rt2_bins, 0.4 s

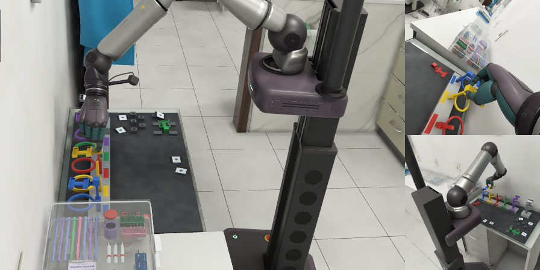R 589 254 993, 3 13 -99, -9 99 12, 5, tips 15 32 124, 16 60 125, 7 45 63, -11 43 56, -22 42 51. Base. Camera 403 1453 1812, -7 -84 -54, -100 2 9

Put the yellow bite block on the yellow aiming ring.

0 130 130 113 127 128 131 255 129 129 128 128 128 128 128 128 128 128 128 128 128 128 128 128 128 128
